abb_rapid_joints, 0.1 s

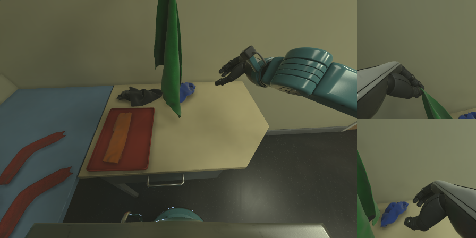R joints 79 55 -66 130 37 -73 113, 528 -144 1103, 37 57 -73, 90 -43 12, 41, tips 16 19 125, 21 74 125, 4 75 125. L joints 123 9 -71 80 48 -101 82, 581 26 1356, 48 -8 -87, -84 -34 -42, 0, tips 14 -46 124, 23 -51 126, 4 -44 123. Torso joints 311. Base. Head 0 52. Camera 143 0 1360, 62 0 -78, 0 -100 0
T_ROB_R: MoveAbsJ [78.5,54.7,-65.6,130.5,36.8,-72.7,112.7], vmax, fine, tool0;
T_ROB_R: g_MoveTo 40.6;
T_ROB_R: Set_thumb [15.6,18.9,124.6];
T_ROB_R: Set_index [20.9,74.4,125.5];
T_ROB_R: Set_middle [4.0,74.7,125.4];
T_ROB_L: MoveAbsJ [123.0,9.0,-71.0,80.1,48.0,-100.8,82.2], vmax, fine, tool0;
T_ROB_L: g_MoveTo 0.0;
T_ROB_L: Set_thumb [14.4,-46.1,124.1];
T_ROB_L: Set_index [23.0,-50.8,125.9];
T_ROB_L: Set_middle [4.3,-44.1,122.9];
Set_torso [310.5];
Set_base [0.0,0.0,0.0];
Set_head [0.0,51.5];

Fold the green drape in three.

T_ROB_R: MoveAbsJ [75.2,56.6,-64.6,132.6,33.6,-71.2,118.8], vmax, fine, tool0;
T_ROB_R: g_MoveTo 40.5;
T_ROB_R: Set_thumb [15.5,19.1,124.6];
T_ROB_R: Set_index [20.9,74.6,125.3];
T_ROB_R: Set_middle [4.1,75.4,125.3];
T_ROB_L: MoveAbsJ [126.9,5.5,-76.3,75.1,50.1,-103.3,87.1], vmax, fine, tool0;
T_ROB_L: Set_thumb [18.0,-70.8,112.5];
T_ROB_L: Set_index [18.4,-30.6,116.7];
T_ROB_L: Set_middle [4.9,-39.5,120.3];
Set_base [0.1,-0.1,0.0];
